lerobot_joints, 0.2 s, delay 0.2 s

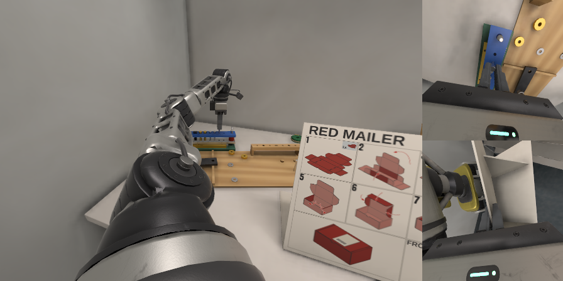R joints 130 50 -117 126 -31 74 -25, 242 -111 174, -46 35 -81, 87 0 -50, 3. L joints 60 85 -36 48 -109 106 -57, 290 713 116, -1 0 -100, -28 -96 0, 10. Torso joints 325. Base. Head 74 29. Camera 66 87 405, 25 84 -48, 96 -28 0
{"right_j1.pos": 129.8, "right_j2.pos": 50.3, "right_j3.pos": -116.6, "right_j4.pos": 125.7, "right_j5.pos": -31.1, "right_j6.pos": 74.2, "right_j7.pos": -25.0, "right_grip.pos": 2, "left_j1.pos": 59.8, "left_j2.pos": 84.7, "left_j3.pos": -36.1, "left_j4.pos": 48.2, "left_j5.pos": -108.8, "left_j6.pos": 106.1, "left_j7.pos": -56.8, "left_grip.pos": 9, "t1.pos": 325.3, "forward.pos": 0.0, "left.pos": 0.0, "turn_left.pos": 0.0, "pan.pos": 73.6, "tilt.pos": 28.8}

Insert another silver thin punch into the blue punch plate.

{"right_j1.pos": 129.7, "right_j2.pos": 50.2, "right_j3.pos": -116.6, "right_j4.pos": 125.4, "right_j5.pos": -30.8, "right_j6.pos": 74.5, "right_j7.pos": -25.1, "right_grip.pos": 0, "left_j1.pos": 54.1, "left_j2.pos": 86.4, "left_j3.pos": -38.1, "left_j4.pos": 49.4, "left_j5.pos": -102.5, "left_j6.pos": 101.1, "left_j7.pos": -55.5, "left_grip.pos": 0, "t1.pos": 325.5, "forward.pos": 0.0, "left.pos": 0.0, "turn_left.pos": 0.0, "pan.pos": 73.5, "tilt.pos": 28.8}
